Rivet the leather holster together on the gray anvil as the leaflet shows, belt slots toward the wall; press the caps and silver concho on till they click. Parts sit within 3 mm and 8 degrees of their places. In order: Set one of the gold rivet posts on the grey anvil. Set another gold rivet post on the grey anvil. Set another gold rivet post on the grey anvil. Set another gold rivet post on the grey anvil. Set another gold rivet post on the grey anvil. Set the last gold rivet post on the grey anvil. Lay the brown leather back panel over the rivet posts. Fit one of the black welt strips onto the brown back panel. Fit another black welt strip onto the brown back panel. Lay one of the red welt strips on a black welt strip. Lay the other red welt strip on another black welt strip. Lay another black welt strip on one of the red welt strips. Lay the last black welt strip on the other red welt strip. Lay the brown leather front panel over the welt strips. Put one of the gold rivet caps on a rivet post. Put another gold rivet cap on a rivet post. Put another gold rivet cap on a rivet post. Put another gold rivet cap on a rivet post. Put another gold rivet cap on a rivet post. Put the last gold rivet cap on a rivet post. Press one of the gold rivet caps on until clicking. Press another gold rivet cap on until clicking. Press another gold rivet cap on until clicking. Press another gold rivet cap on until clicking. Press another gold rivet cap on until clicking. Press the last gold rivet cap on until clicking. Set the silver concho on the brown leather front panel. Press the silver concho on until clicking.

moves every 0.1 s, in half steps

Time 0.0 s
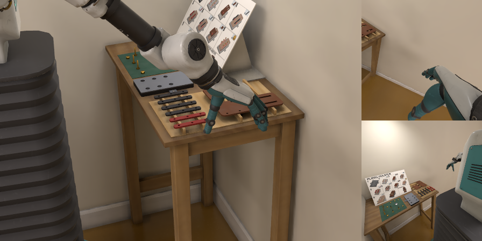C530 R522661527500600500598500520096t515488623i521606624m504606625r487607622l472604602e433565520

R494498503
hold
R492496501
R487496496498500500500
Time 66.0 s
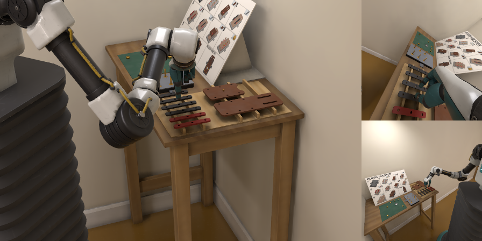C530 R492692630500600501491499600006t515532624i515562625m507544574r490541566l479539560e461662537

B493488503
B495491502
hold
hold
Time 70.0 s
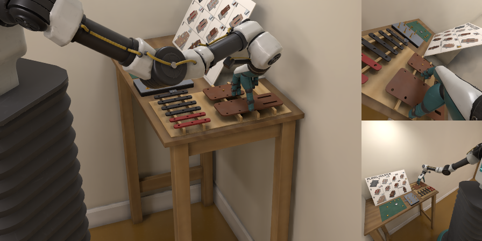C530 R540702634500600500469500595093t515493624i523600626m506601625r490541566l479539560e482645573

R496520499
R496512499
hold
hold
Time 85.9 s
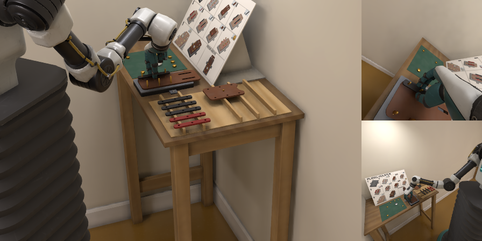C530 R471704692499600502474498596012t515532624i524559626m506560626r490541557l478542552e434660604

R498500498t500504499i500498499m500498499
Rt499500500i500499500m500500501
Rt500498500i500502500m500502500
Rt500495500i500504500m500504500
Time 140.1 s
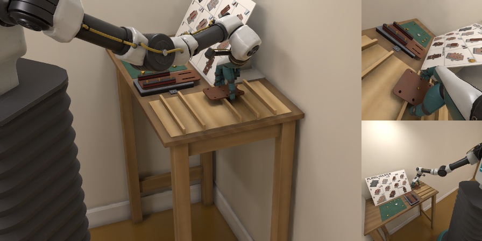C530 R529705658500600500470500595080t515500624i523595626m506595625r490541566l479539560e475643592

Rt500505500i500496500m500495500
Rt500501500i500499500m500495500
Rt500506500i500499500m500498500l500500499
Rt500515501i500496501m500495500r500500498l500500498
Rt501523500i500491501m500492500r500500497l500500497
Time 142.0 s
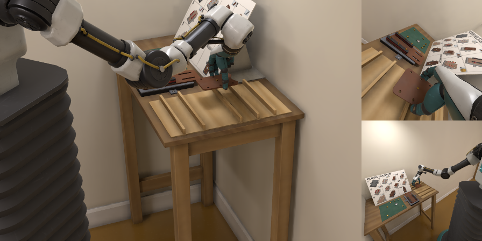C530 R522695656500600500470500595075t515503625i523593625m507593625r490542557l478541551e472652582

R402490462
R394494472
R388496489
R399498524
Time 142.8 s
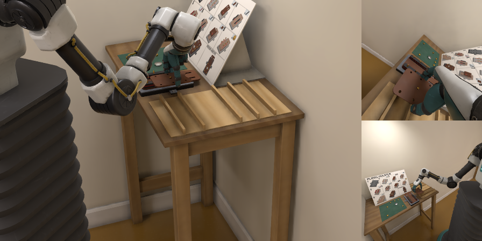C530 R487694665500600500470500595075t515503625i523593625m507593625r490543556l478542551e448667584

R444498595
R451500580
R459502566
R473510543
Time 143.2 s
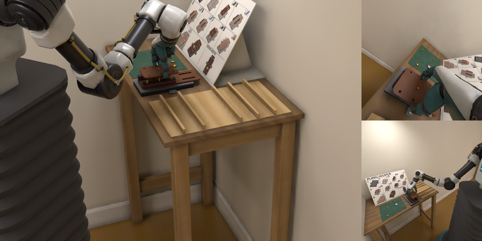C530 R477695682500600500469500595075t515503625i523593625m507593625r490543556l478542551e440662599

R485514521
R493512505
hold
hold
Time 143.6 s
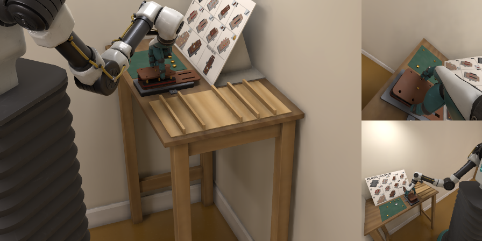C530 R476698684500600500469500595075t515503625i523593625m507593625r490543556l478542551e438661601

hold
R498498500
R500502500500500498500
R500504498
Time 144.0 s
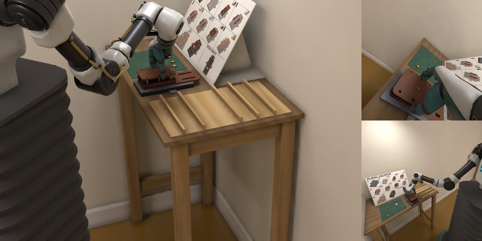C530 R476698685501600500469500595075t515503625i523593625m507593625r490543556l478542551e438661601

R498504498
R496506499
R498508500
R498508498
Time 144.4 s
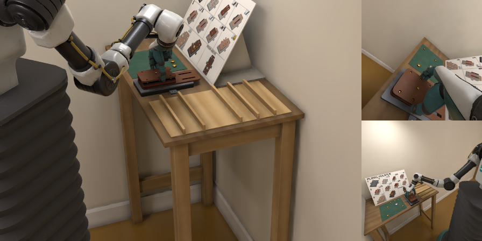C530 R476700685501600500469500595075t515503625i523593625m507593625r490543556l478542551e438661601

R498506498
hold
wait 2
R498496500t500516500i500492501m499492500
R498498500t500505500i500497500m500497500
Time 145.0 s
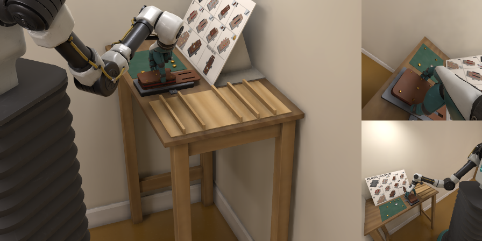C530 R476701684501600500469500595075t515503625i524593625m506593625r490543556l478542551e438662600

Rt500499500i500501500m500501500
Rt500497500i500503500m500503500
Rt500496500i500505500m500505500
Rt500494500i500505500m500505500r500500503l501498502
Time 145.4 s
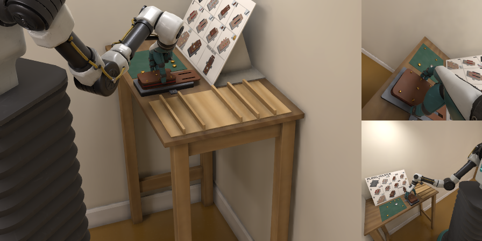C530 R476702685501600500469500595084t515498624i524597625m506597625r490543556l478542551e438661600

R498488498t500496500i500502500m500503500r500499504l500499502
R498478498r500498507l501498506
R498462498l500499504
R496454499r500501503
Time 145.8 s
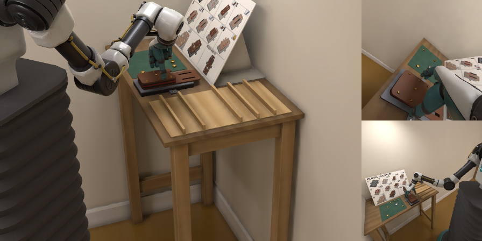C530 R476697684501600500469500595089t515495624i524598625m506599625r490541563l478540556e438661601

R496456501r500500502l500500502
R496468499r500500502
R498480498
Rr500499501l500500501
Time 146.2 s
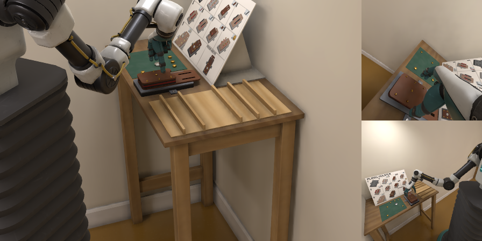C530 R476692684501600500469500595089t515495624i524598625m506599625r490541565l478540558e438660602

hold
Rl501500501
hold
B502503501
B508510502
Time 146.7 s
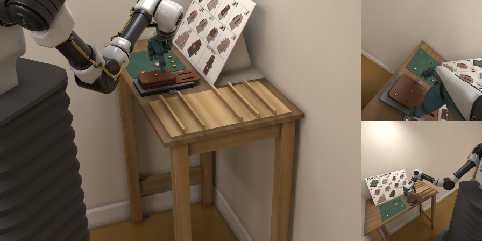C530 R476691685501600500469500595089t515495624i524598625m506599625r490540566l479539559e438660602

B517520505
B525530508
B531539509
R495502509498500500500 B536545510
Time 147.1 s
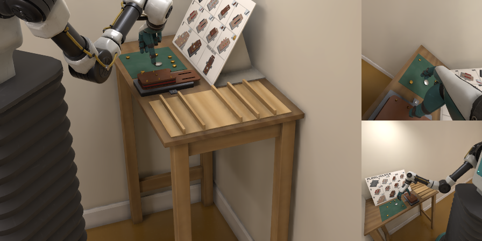C530 R466691705501600500467500594089t515495624i524598625m506599625r490540566l479539559e431660618

R498498502 B538548512
B538547512
B535543510
B531539509
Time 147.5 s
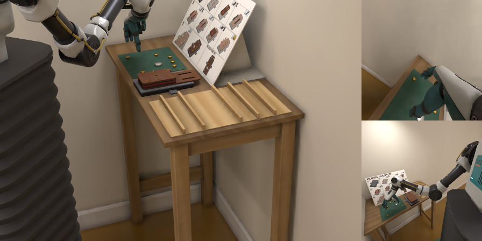C530 R452692732501600499464501593089t515495624i524598625m506599625r490540566l479539559e421660644

B524531508
B517522506
R499496494 B508510503
hold
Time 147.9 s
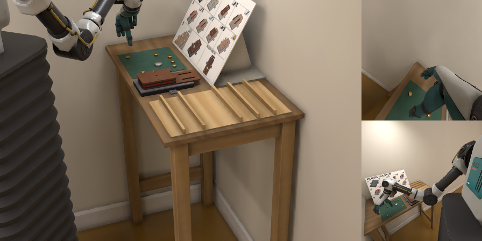C530 R445692743501600499462501593089t515495624i524598625m506599625r490540566l479539559e415661656

hold
hold
hold
hold
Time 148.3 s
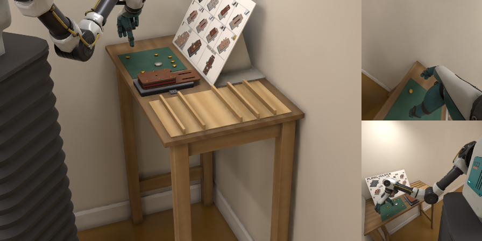C530 R447692741500600500462500593089t515495624i524598625m506599625r490540566l479539559e415660656

hold
hold
hold
hold
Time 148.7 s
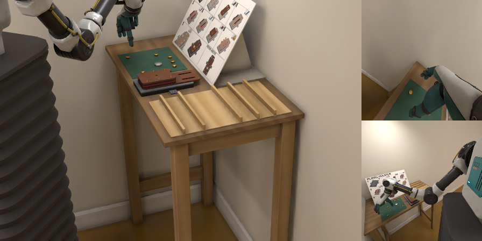C530 R446692741500600500462500593089t515495624i524598625m506599625r490540566l479539559e415660656

hold
hold
Rm500497500
Rt500498500i497503500m499479496
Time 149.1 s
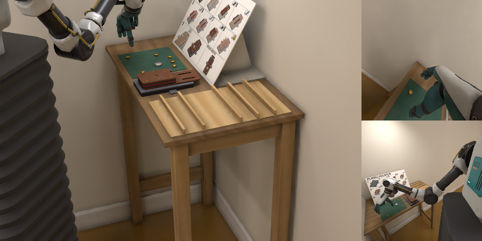C530 R446692741500600500462500593088t515495624i523599625m506596625r490540566l479539559e415660656

Rt500495499i494505499m498459481
Rt500494499i493506499m499453459
Rt500495499i495504499m501469457
hold
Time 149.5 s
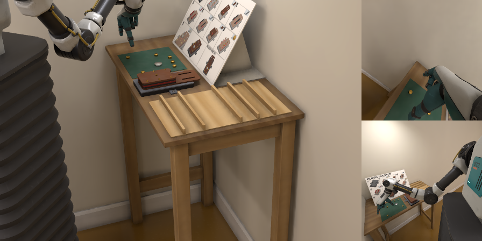C530 R446692741500600500462500593072t515488623i516605624m506545581r490540566l479539559e415660656

hold
Rm500500496
Rt500502500i499496501m500500498
R501496492500502500500t500511501i499483499
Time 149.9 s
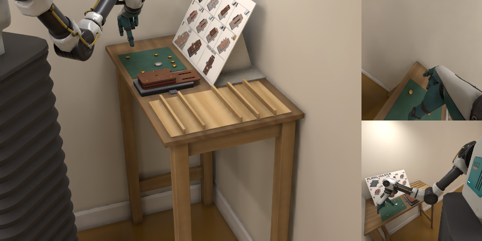C530 R446692741500600500462500593068t515490623i515602625m506544575r490540566l479539559e415660656

R505498483500506500500t500514501i500484498
R514500465500512500500t500513498i500487492
R524502449500518500500t500511492i501487484
R534502429500526500500t501513483i501489486
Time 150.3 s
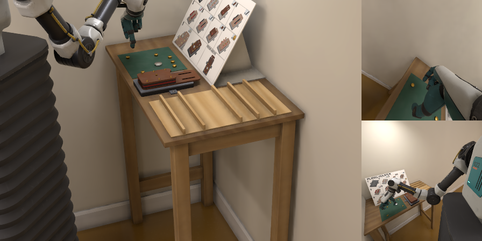C530 R450692734500600500471500596038t515508619i516579612m506544574r490540566l479539559e416664651

R540504414500532500500t501510486i502490492
R546508403500536500500t500511490i501491498
R544512405500536500500t500511497i501489500
R534526427500530500500t501511499i500495500
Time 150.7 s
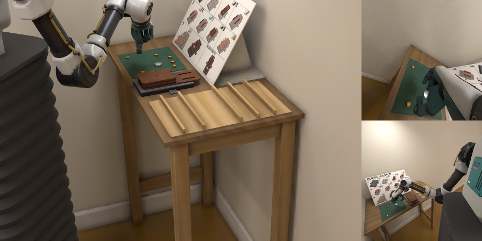C530 R459695715500600500495500600017t516523607i517567608m506543574r490540566l479539559e419672632

R519544456500522500500t501509500i500495500
R505546483500512500500i500497500
R501536496t500495499i501496499
R498518500500502498500t500494500i500499500
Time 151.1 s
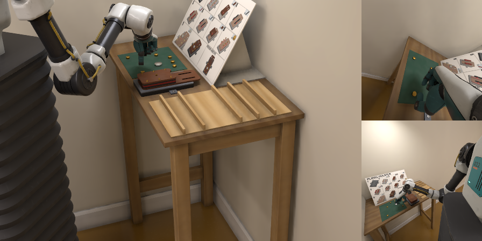C530 R461703712500600500503500600012t517526606i518563607m506543574r490540566l479539559e419674624

Rt500501500
Rt501503500
Rt500505500
Rt500502499i500497499
Rt499500500i500500499
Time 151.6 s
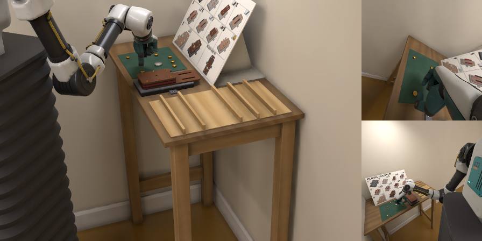C530 R461704711500600500504500600009t517529606i518563607m506543574r490540566l479539559e418674624

Rt500501500i500501500
R498498502i500501500
hold
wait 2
R499508496
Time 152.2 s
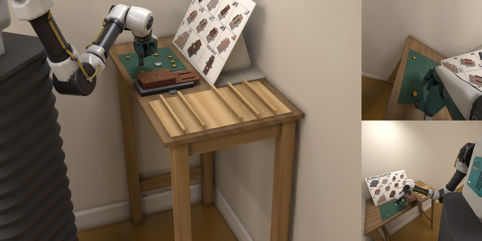C530 R461704712500600500503500600008t517530606i518564607m506543574r490540566l479539559e418674624

R501520494
R501530494
R499532496
R499528496
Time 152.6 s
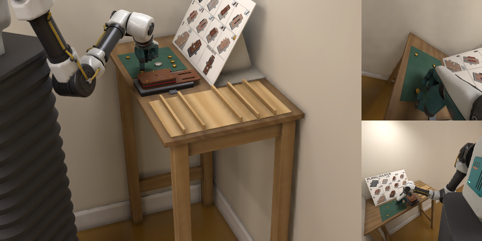C530 R461709711500600500503500600008t517530606i518564607m506543574r490540566l479539559e418674623

R498520498
R498508500500500500500
hold
hold
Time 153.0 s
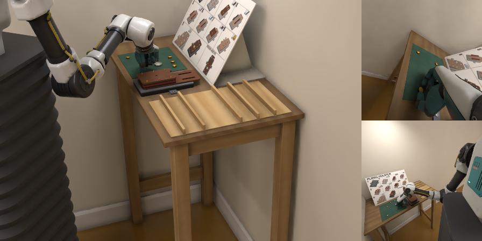C530 R461712711500600500503500600008t517530606i518564607m506543574r490540566l479539559e417675622

hold
R498498498t500505500i500496500
R498500498
Ri500495500
R498498500i500495500
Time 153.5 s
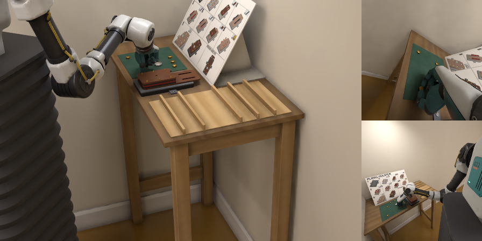C530 R461712711500600500503500600002t517535606i518560608m506543574r490540566l479539559e417675622

Rt500496500i500495500
Rt500498499i500499499
Rt500501498i500499498m500500497r500500498l500500498
R498496500t500503499i500498499r500500497
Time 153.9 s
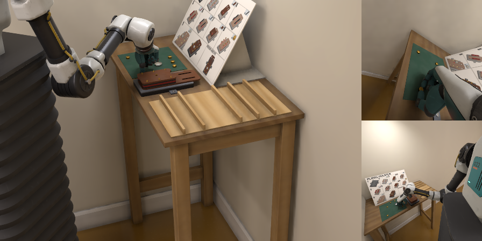C530 R461713711500600500503500600002t517533606i518558607m506544573r490540565l479540558e417675622

R498488500t500503499m500500497r500500497l500500497
R498476500m500500497r500500497
R498458500t501503499i501497498m500500497r500500497l500500498
R502442498i501496498m500500497r500501498l500501498
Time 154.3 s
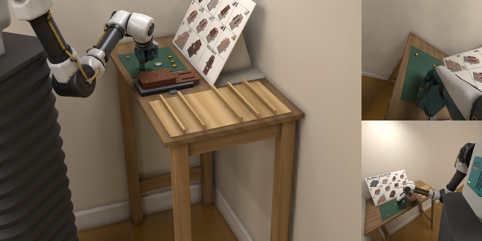C530 R461707711500600500503500600002t518534606i519558608m506544569r490540561l479540555e418674623

R518434485m500500497r500501498
R539438467i500497499
R562458450t500502499m500501500r500501499
R573482440m500500501r500501500
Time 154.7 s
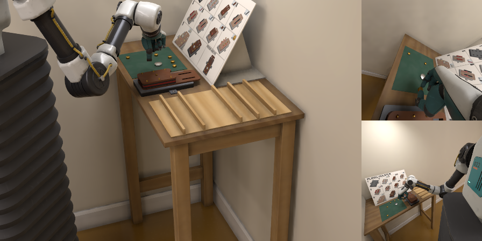C530 R471697703501600500503500600002t518534606i518558608m506544567r490541559l479541554e428672617

R571498441
R555502454
R535508469
R518512485
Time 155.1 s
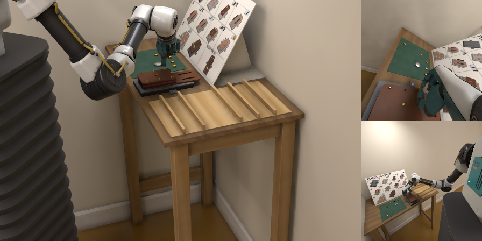C530 R481699695500600500503500600002t518534606i518558608m506544567r490541560l479541554e441666605

R505510495
hold
hold
hold
R498500500
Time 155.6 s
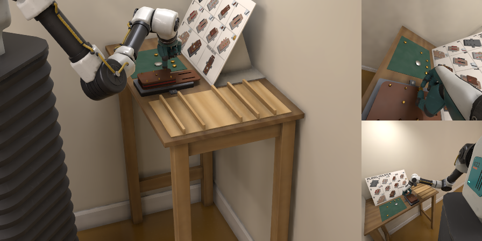C530 R481700695500600500503500600002t518534606i518558608m506544567r490541560l479541554e441666604

R498502500
R498504500
R498504500
R496504501
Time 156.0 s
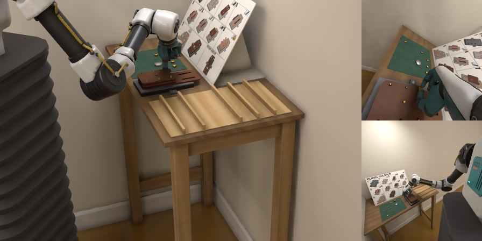C530 R481701695500600500503500600002t518534606i518558608m506544567r490541560l479541554e441666604

R496502501
R498500500
hold
hold
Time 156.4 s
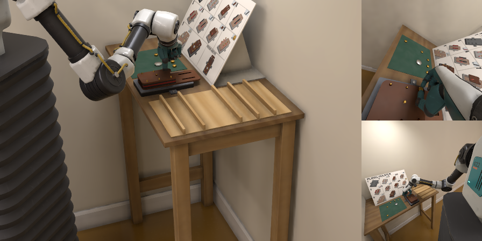C530 R481702695500600500503500600002t518534606i518558608m506544567r490541560l479541554e441666604

hold
R498498500t499501499i500498499
Rt499500500i500499500
Rt500498500i500502500
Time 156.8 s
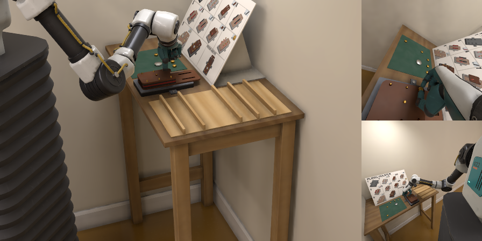C530 R481702695500600500503500600002t517533606i518558608m506544567r490541560l479541554e441666604

Rt501495501i500505500
Rt500496500i499506500m500500501r500500501l500500501
Rt500499500m500500504r500500502l500500502
R498490500498502500500m500500505r499500503
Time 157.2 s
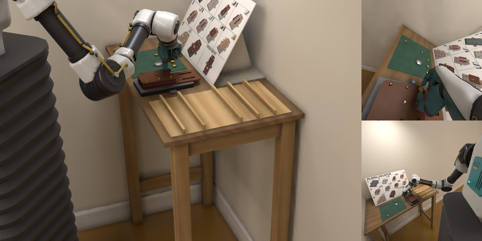C530 R481702695500600500504500600009t518530607i518564608m506543570r490541561l478541556e441666604

R499482504498506500500m500500504r499500503l500500502
R501474516500512500500r500500502
R506474532500520500500m500500502r500500502l500500502
R511480551500528500500
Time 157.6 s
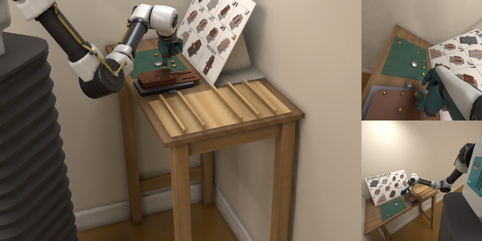C530 R483698699500600500514500599008t518530607i518564608m506543573r490541564l478541558e440667608

R518490568500534500500r500500502
R519496576500536500500r500499501l500499501
R520500578500538498500r500499501
R517508574500538498500
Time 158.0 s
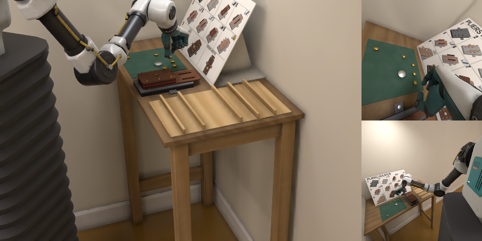C530 R487698713499600500538501593008t518530607i518564608m506543574r490540566l478540559e433668627

R515520562500536498500l501499501
R509532541500528498500
R503538518500516498500
R498534502500508498500
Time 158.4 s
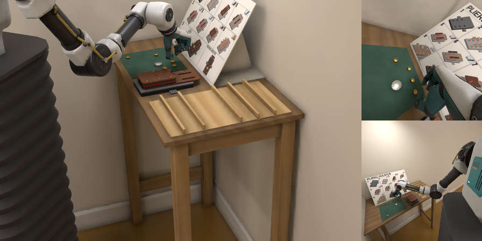C530 R489705721499600499552501585008t518530607i518564608m506543574r490540566l479539560e429666638

R498522498
R498510498
hold
hold
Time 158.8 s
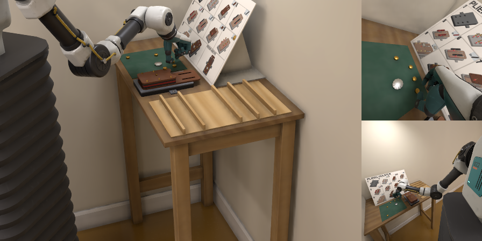C530 R489707721499600499553501585008t518530607i518564608m506543574r490540566l479539560e428666638

hold
R498508498
R498520498
R498524498
R500518500
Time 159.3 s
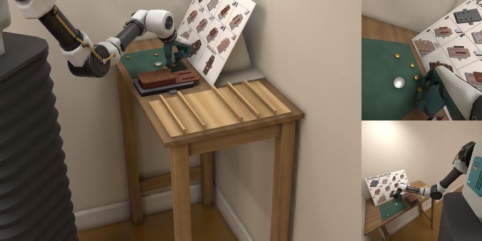C530 R489711721499600499553501585008t518530607i518564608m506543574r490540566l479539560e427667638

hold
R498500500
R496496501502500498500
hold
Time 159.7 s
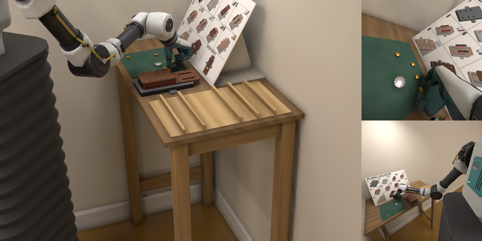C530 R489712721500600499553500585008t518530607i518564608m506543574r490540566l479539560e427667638

hold
R498496498
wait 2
R497496496
hold
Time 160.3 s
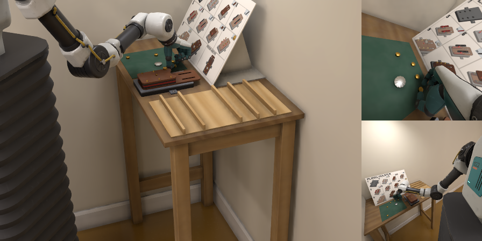C530 R489712721500600500553500585008t518530607i518564608m506543574r490540566l479539560e427667638

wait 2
R498498500t500505500i501494500
hold
R498498498i501494500
Rt500497500i501494500
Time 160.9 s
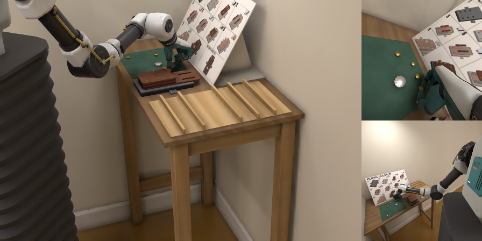C530 R489712721500600500553500585002t518534607i518559609m506543574r490540566l479539560e427667638

R498498498t500499499i500498498l500500499
Rt500501498i500498497m500500497r500500497l501500497
Ri500499498
Rt500504499i500497500m500500497r500500497l501500497
